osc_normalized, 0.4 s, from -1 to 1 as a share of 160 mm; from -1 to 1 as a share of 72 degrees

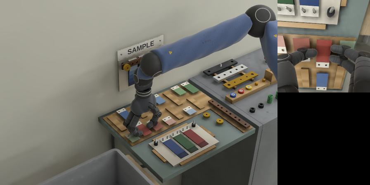R 749 45 15, 0 0 -100, 12 99 0, 33, tips 0 -28 158, 15 27 160, -15 27 160. Base. Camera -318 1038 1225, 61 -55 -57, -67 -74 0

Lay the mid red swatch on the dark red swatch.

[-0.002, -0.005, 0.066, 0.000, 0.000, 0.000, 0.78, 0.000, 0.000, 0.000, 0.000, -0.008, -0.001, 0.000, -0.008, -0.001, 0.000, 0.000, 0.000]
